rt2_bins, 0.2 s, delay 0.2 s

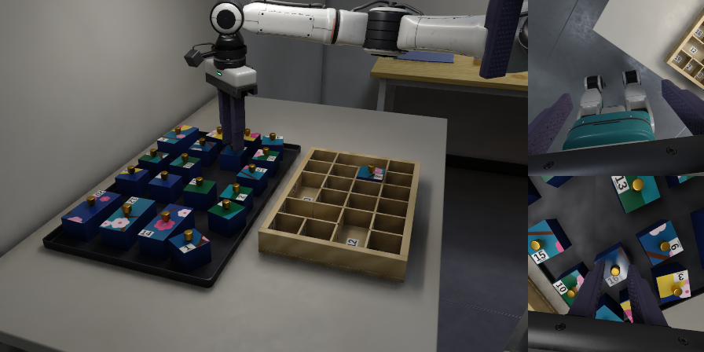R 379 -681 65, 0 0 -100, 19 -98 0, 32. L 301 -53 362, 0 0 -100, 0 -100 0, 128. Base. Camera 670 203 484, -33 -81 -48, -92 38 -1

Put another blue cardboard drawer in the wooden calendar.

0 128 128 128 128 128 128 254 128 128 128 128 128 128 0 128 128 128
